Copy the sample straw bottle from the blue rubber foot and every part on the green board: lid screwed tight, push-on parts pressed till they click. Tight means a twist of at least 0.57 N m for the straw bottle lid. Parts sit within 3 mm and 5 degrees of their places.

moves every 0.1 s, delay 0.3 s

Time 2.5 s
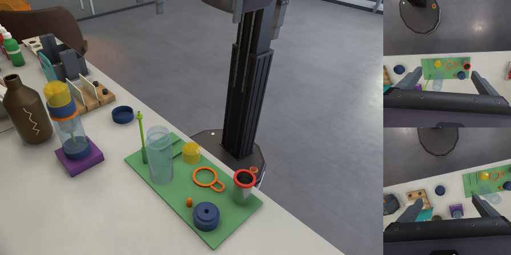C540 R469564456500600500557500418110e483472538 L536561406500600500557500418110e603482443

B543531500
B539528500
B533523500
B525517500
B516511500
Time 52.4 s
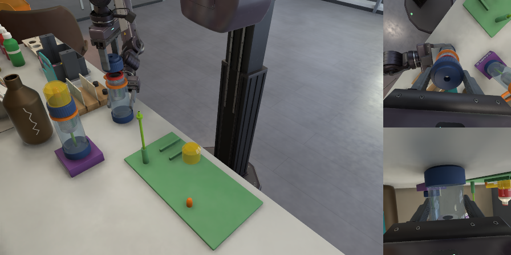C540 R436649452495534406600500495070e427567562 L436609456501600500480500402067e486514408

hold
hold
hold
L503499498
hold
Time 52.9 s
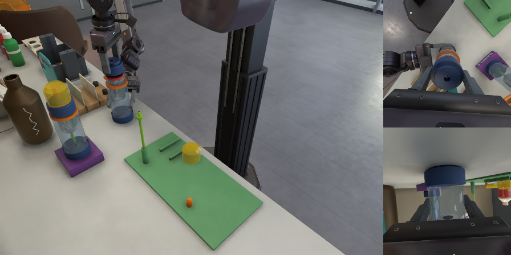C540 R436649452495534406600500495070e427567562 L436611456500600500480500402067e486515408

hold
hold
L502502500
L503504499
L503507499
L502510500
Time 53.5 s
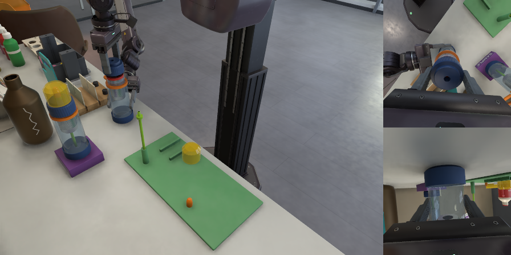C540 R436649452495534406600500495070e427567562 L436611456500600500480500402067e486515407

L502512500e497506503
L502513500e497505504
L502511500
L501507500
L501503499
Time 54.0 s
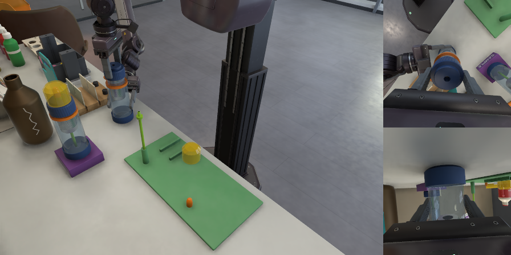C540 R436649452495534406600500495070e427567562 L436616456501600500480500402067e485517407

hold
hold
L502502499500511501500
L502502499500525501500
L501502500500538500500
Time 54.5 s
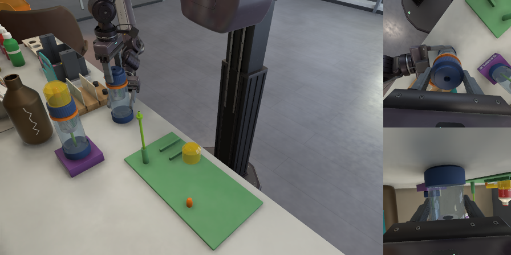C540 R436649452495534406600500495070e427567562 L436619456501600500480500402067e484518408

L502502500500547500500e500486510
L502502500501552501500
L502502500500553500500
L502502500500553500500
L502502499501553500500e500496505
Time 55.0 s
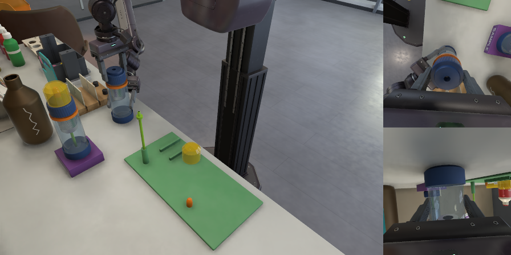C540 R436649452495534406600500495070e427567562 L436619456500600500420500440067e485512411

L502502499501553500500e499502501
L502503499500552500500e499504499
L502503500500552500500e499501502
L502503499500553500500e499501502
L502503499500553500500e498504501
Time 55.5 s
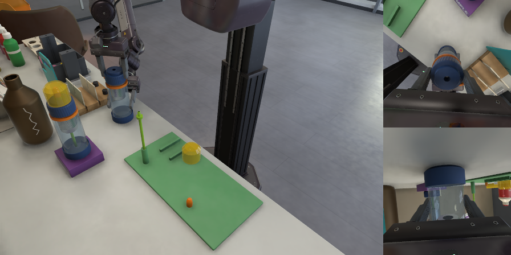C540 R436649452495534406600500495070e427567562 L436619456500600500403500526067e485509414

L501503499500553500500e498505499
L502503499500553500500e499503499
L502503499500552500500e499502501
L501503500500552500500e499503500
L501503500500553500500e498503502
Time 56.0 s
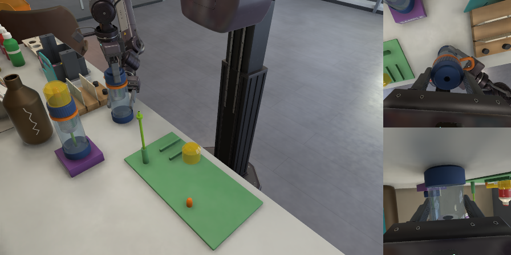C540 R436649452495534406600500495070e427567562 L436620456500600500469500595067e485509414

L502503499500553500500e499501502
L502503499500553500500e498504501
L501503500500553500500e498505500
L502503500500552500500e498503501
L502503500500553500500e498503502
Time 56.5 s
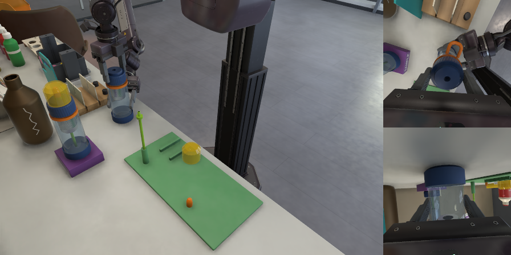C540 R436649452495534406600500495070e427567562 L436620456500600500563500578067e485509414

L502503500500551500500e498505500
L502503500500542500500
L502503499500531500500e499501502
L502503500500517500500
L502503500500506500500
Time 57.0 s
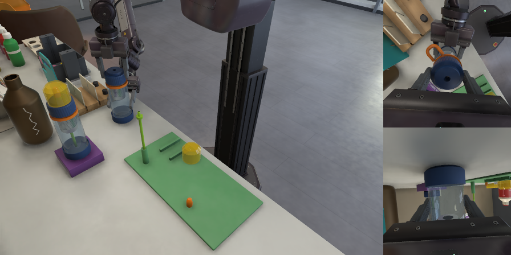C540 R436649452495534406600500495070e427567562 L436620456500600500600500493067e485509414

hold
hold
L502501500
L502501499500501500513
L502500500
L502500500500500500500
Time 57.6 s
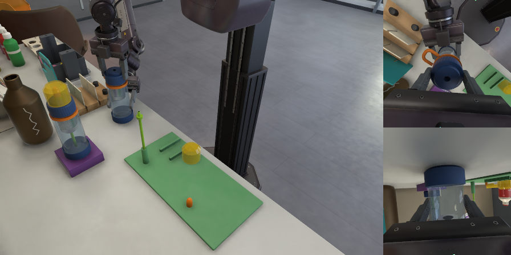C540 R436649452495534406600500495070e427567562 L436620456500600500596500472067e485509414

hold
hold
hold
L501499499500496500500
L501499499500478500500
L501500500500458500500
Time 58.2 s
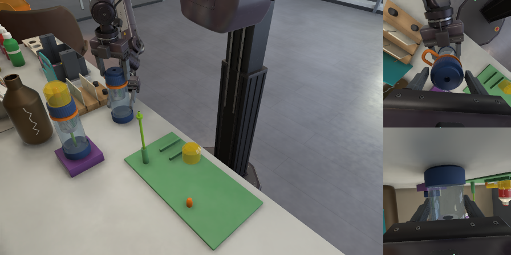C540 R436649452495534406600500495070e427567562 L437620456500600500596500472080e485509414

L502500500500449500500
L502500500500448500500
L501499500500448500500
L502499500500448500500
L502500500499448500500
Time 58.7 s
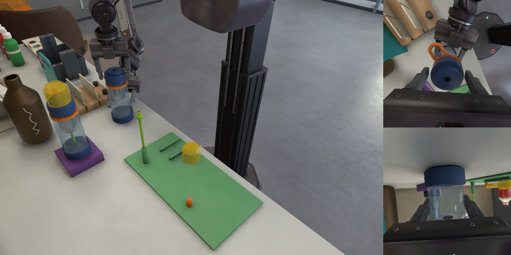C540 R436649452495534406600500495070e427567562 L436620456500600500594500534080e485516409

L501500499499448500500
L501499500500448500500e499511497
L502499500500448500500e500505498
L502500500500449500500e499501502
L502500499500448500500e499501502
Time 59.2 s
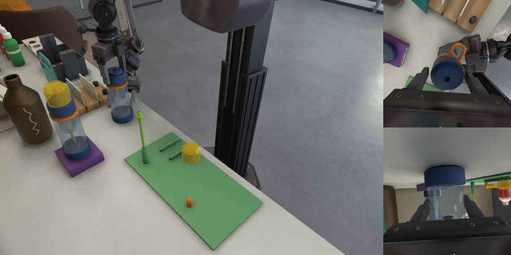C540 R436649452495534406600500495070e427567562 L436620456500600500531500595080e484523406

L502499500500448500500e499500502
L502499500500448500500e499500502
L501499500499448500500e499500502
L501500500500448500500e499503501
L502500500500448500500e500501500
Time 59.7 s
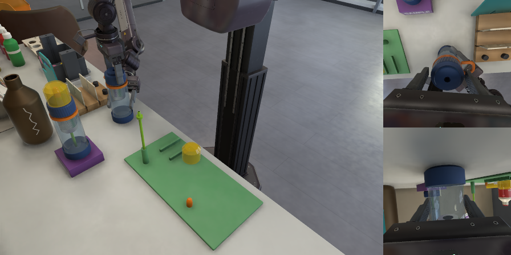C540 R436649452495534406600500495070e427567562 L437620456500600500437500578080e484524405

L502499499500448500500e500498501
L501499499500448500500e499500502
L501499500500448500500e499500502
L502499500500448500500e499503501
L502499500500448500500e499500502
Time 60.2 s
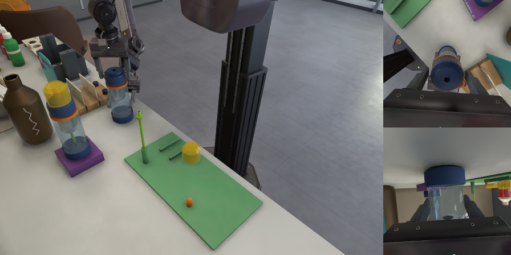C540 R436649452495534406600500495070e427567562 L436620456500600500401500489080e484524405

L502500500500448500500e499501502
L501500500500452500500e499500502
L501499500500470500500
hold
L502500500500498500500
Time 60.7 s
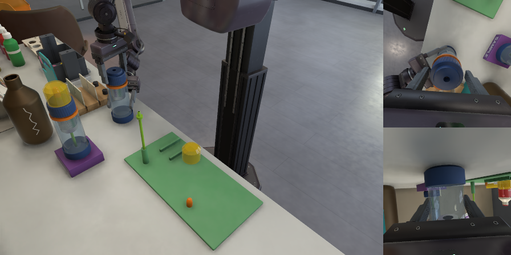C540 R436649452495534406600500495070e427567562 L436620456500600500455500410080e484524405

L502500499500500500469
hold
hold
hold
hold
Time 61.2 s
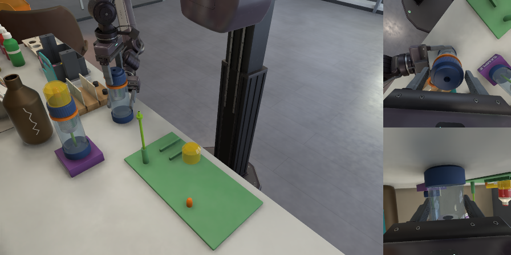C540 R436649452495534406600500495070e427567562 L436620456500600500481500402080e484524406

hold
hold
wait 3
L501499500500511500500
L501499500500525500500
L502499500500538501500e500486507
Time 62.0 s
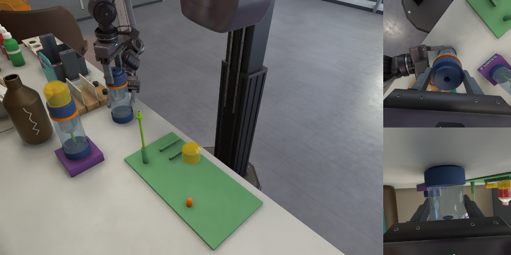C540 R436649452495534406600500495070e427567562 L436620456500600500481500402067e484524405

L502499500500547501500
L501499500500551500500
L501499500500552500500
L502499500500553500500e500484512
L502499500500553501500
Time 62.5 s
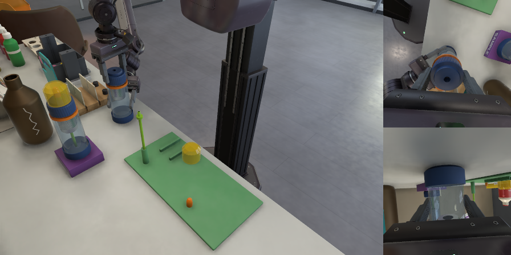C540 R436649452495534406600500495070e427567562 L437620456500600500433500426067e484519408

L502499500500552500500
L501499500500552500500e500492508
L502499500500552500500e500498503
L502499500501552500500
L502499499501553500500e499500502
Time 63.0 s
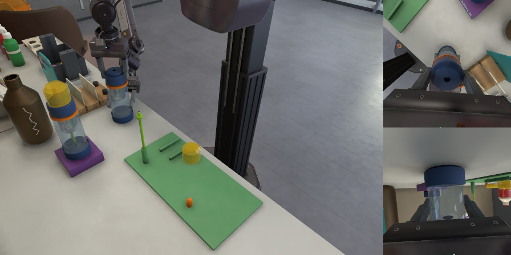C540 R436649452495534406600500495070e427567562 L436620456500600500404500526067e485510414

L502500500500552500500e498504499
L502500500500552500500e499503500
L502500499500552500500e499502501
L502500499500552500500e499503500
L502500499500552499500e498504501
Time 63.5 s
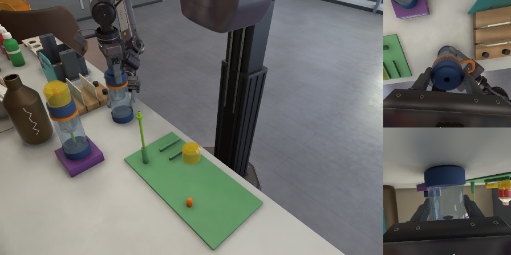C540 R436649452495534406600500495070e427567562 L436621456500600500461500592067e485510414

L502500499500553499500e499501502
L502500499500553500500e499501502
L502500500500552500500e498502503
L501500499500549500500e498500505
L502500499500534500500e499499504
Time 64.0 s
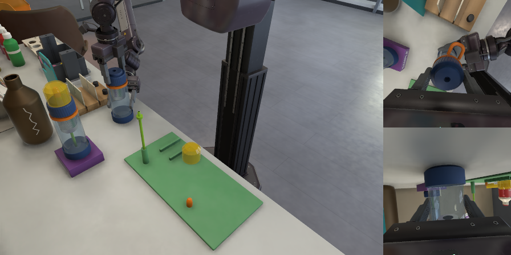C540 R436649452495534406600500495070e427567562 L436621456500600500556500583067e485510414

L502500499500516500500e499502501
L502499499500509500500e498505499
L501499499500508500500
L501499499500507500500
L502500500499507500500
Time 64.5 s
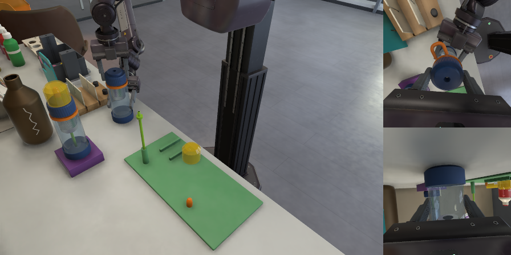C540 R436649452495534406600500495070e427567562 L437621456500600500597500525067e485509414

L502500500499508500500
L502499499500509500500e499502502
L502499499500509500500
L502499499500509500500e498504501
L501499499499509500500
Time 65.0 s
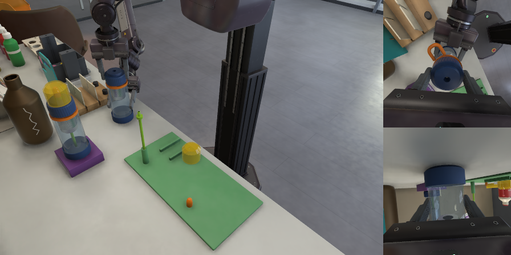C540 R436649452495534406600500495070e427567562 L436621456500600500599500511067e485509414

L501499499499509500500e498505500
L502499499499509500500
L502499499500509500500
L502499499500510500500
L502499500499510500500
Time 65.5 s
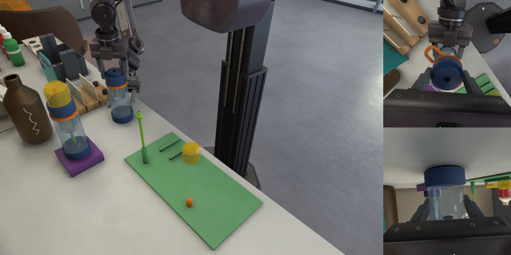C540 R436649452495534406600500495070e427567562 L436621456500600500600500493067e485510413

R501499500500499500500 L501499500500498500500
hold
hold
hold
hold
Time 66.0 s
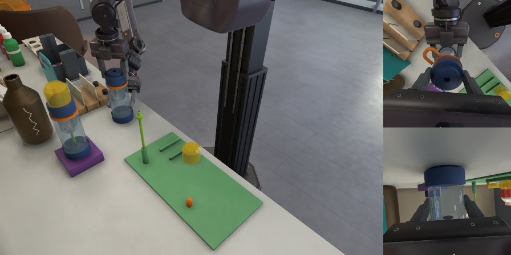C540 R436649452495534406600500495070e427567562 L436621456500600501599500485067e485510413

L502499500500499500522
hold
hold
hold
hold
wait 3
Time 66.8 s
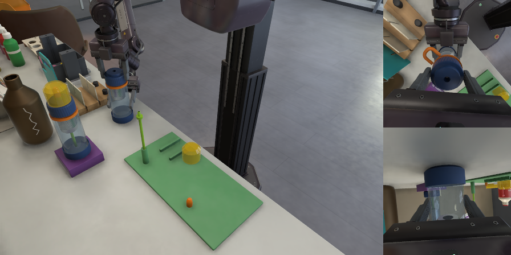C540 R436649452495534406600500495070e427567562 L436621455500600501599500485078e485510413

L502496500
L502486500
L504475495500496500460
L511468482500486500460
L519469467500475500460
L525480454500466500460
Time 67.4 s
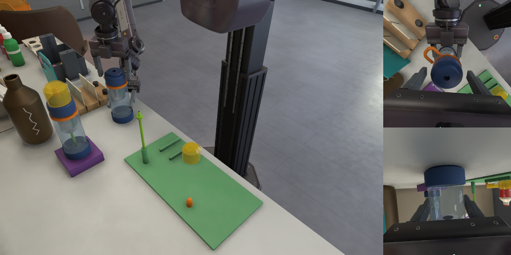C540 R436649452495534406600500494070e427567562 L436618456500600501599500486089e486509413

L529490447500460500462
L530494445500458500500
L530495445499458500500
L530494446499458499500e540503467
L530494446500458499500e542503471
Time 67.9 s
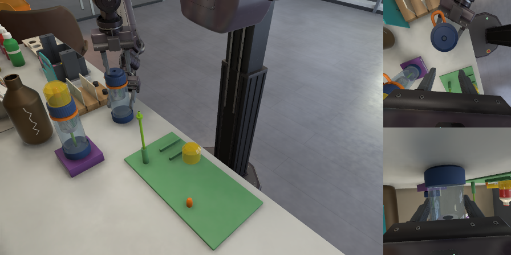C540 R436649452495535406600500494070e427567562 L446606436499600501593500537045e500503393

L529495447500459500500e543505474
L526499454500465500500
L518508471500478499500
L509514487499490499500
L502509496499496500500
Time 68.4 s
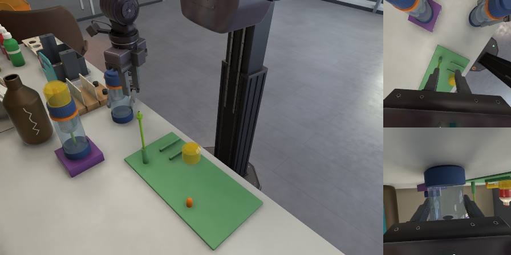C540 R436649452495535406600500494070e427567563 L462603406499600500538500593034e524505374

hold
hold
hold
hold
hold
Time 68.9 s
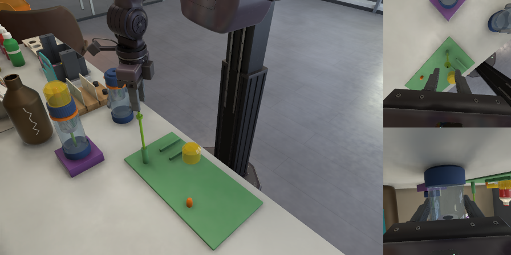C540 R436649451495534406600499494070e427567562 L466607397500600500516500599034e530509370

L501500501
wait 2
L501507502
L502514503
L502516502
L501514500
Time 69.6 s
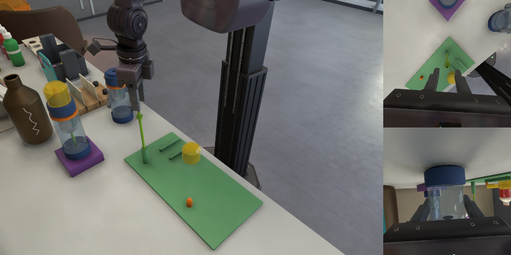C540 R436649451495534406600500494070e427567563 L466607397500600500516500599034e530509370

L501508500
hold
hold
L500499499
L499499498500500500466
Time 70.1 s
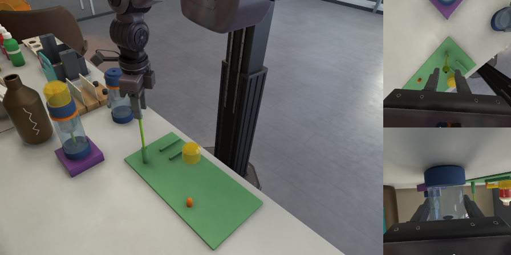C540 R436649452495535406600500494070e427567563 L466614398500600500516500599034e527512370

L499500499
hold
hold
hold
hold
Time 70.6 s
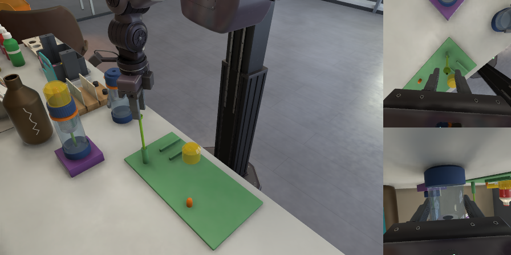C540 R436649451495535406600500494070e427567563 L466614398500600500516500599033e527512370

hold
hold
L501497500
L502489500
L502478501
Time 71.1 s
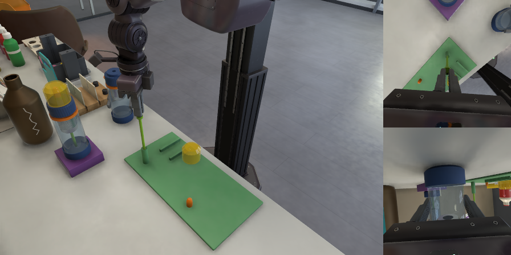C540 R436649452495535406600500494070e427567563 L466614398500600500516500599006e527512370

L501462501
L500450501e510476508
L498445507e507473511
L494447515500499500500e500468518
L487456528500497500500e488469524
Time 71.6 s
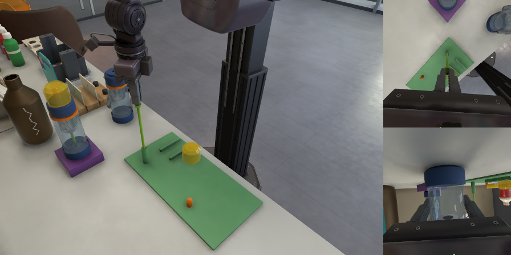C540 R436649451495535406600500494070e427567563 L466601398499600500516500599006e530508371

L481466540500496499500e478471530
L477473546500496499500e472477531
L476477549500496500500e470485529
L477479549500495501500e470489530
L477478548501495501500e474485537
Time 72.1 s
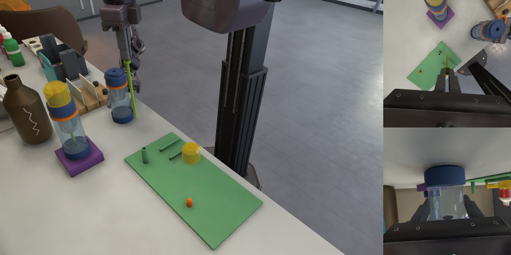C540 R436649451495535406600500494070e427567563 L459577412500600499512501599006e528491382

L477478548501496500500e476485541
L477478548500496500500
L478480546500496501500
L480484542500496501500e481496539
L487497528501497500500e488498530
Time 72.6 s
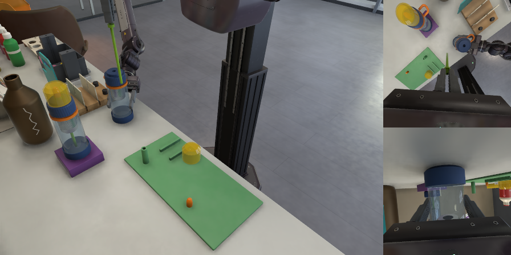C540 R436649452495535406600500494070e427567563 L445565439500600500503500600006e513482402

L494509513e492503513
L499508503
L502503499500500501500
hold
hold
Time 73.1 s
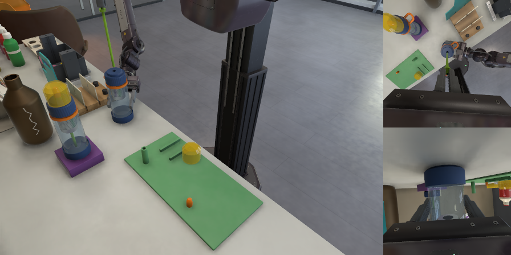C540 R436649452495534406600500494070e427567562 L436563456500600500498500600006e505481418

hold
hold
hold
L502501499
L502504499
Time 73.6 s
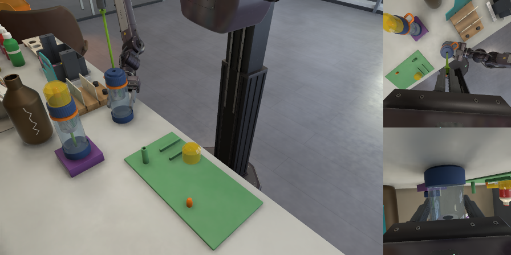C540 R436649452495534406600500494070e427567562 L437563456500600500498500600006e504481418

L501507499
L501511500
L502515500
L502519500
L502526499
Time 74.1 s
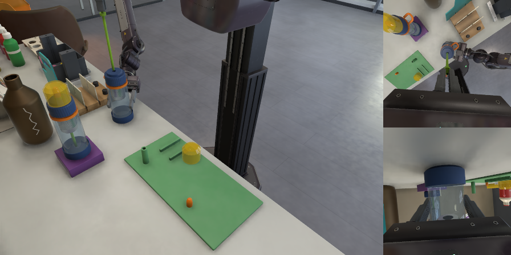C540 R436649452495535406600500494070e427567563 L436566455500600500498500600006e504482418

L502533499
L502541499
L501547500
L502549500
L502544500
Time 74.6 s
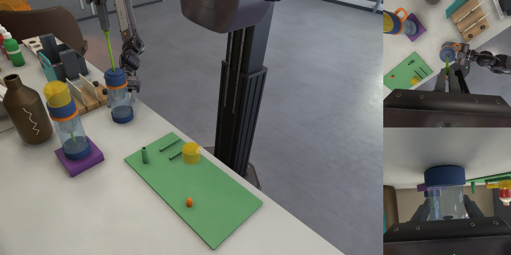C540 R436649452495535406600500494070e427567563 L436581455500600500498500600006e499488414

L502535500
L501525500
L501517499
L502513499e495506503
L502510499
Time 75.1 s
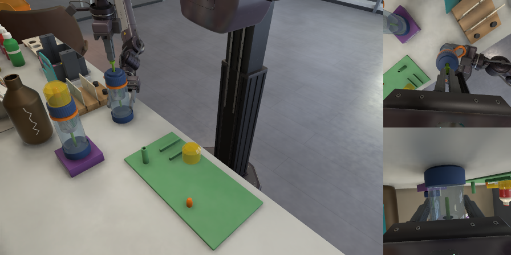C540 R436649452495535406600500494070e427567563 L436605455500600500498500600006e490502412

L502509500
L502509500
L503510499
L502510498
L502510498
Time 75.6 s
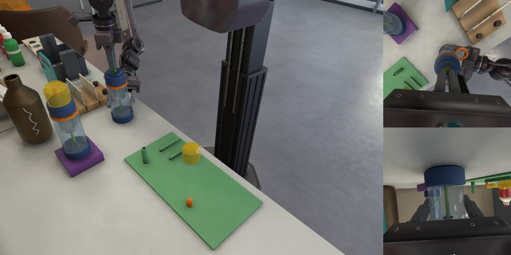C540 R436649452495534406600500494070e427567562 L436611456500600500498500600006e488504413

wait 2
L502503498
L501498498
L501497499
L502497499
hold
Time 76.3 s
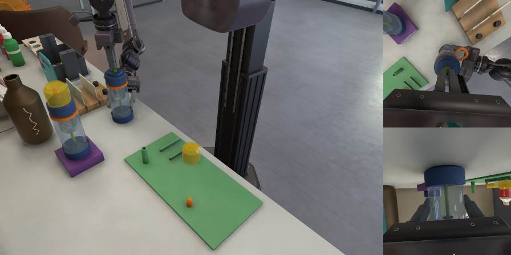C540 R436649452494534406600500494070e427567562 L436611456499600500498500600006e488504413

hold
hold
hold
L501499500
L501500499500500500522
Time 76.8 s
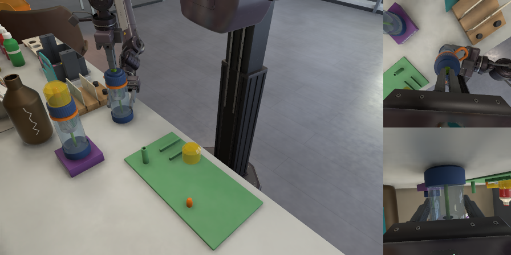C540 R436649451495534406600500494070e427567562 L436610455500600500498500600006e488504413

hold
L502499499
hold
hold
hold
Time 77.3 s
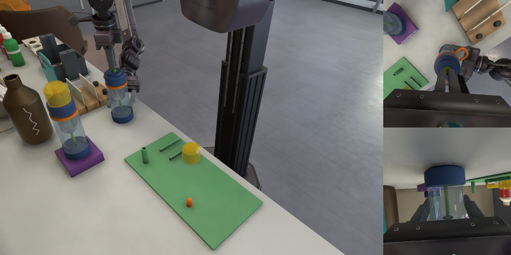C540 R436649452495535406600499494070e427567562 L436610455500600500498500600006e488504413

L502498500
L503489498500499500500
L506481494500497500515
L517486479500490500500
L527498462500483500500
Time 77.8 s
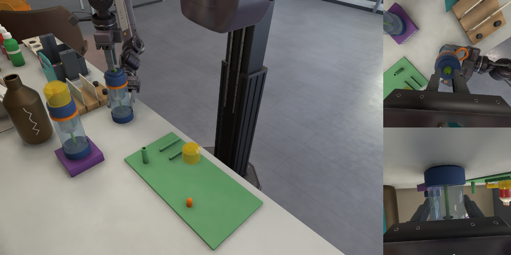C540 R436649452495534406600500494070e427567562 L436610455500600500497500600028e488504413

L533510453500479500500e523503460
L534519452500478500500e524507461
L534521453500478500500e525510463
L534521453500478500500e528512464
L534521453500478500500e530513467
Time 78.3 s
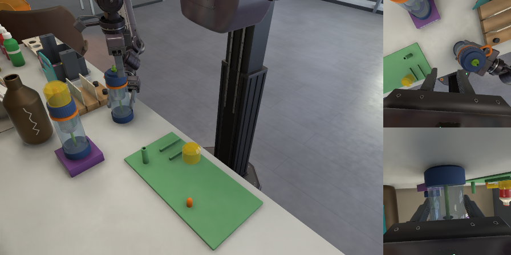C540 R436649451495535406600500494070e427567562 L448608438500600500470500595043e498501398

L534521453500478500500e533516468
L533521453500478500500e538526466
L534522453500478500500e544535466
L534522452500478500500e549536470
L533521452500479500500e550536477
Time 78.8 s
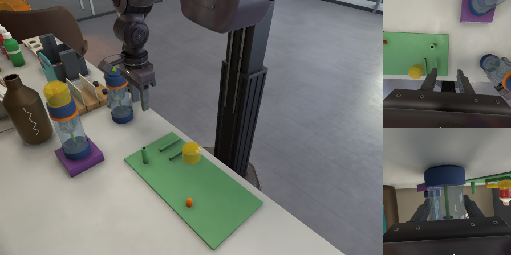C540 R436649452495534406600500494070e427567563 L467622409499600500430499571043e520511374

L533521453499478500500e549534484
L534521453499478500500e547529491
L534521452500478500500e544521496
L533521453500478500500e538520500
L531522455499479500500e529517502
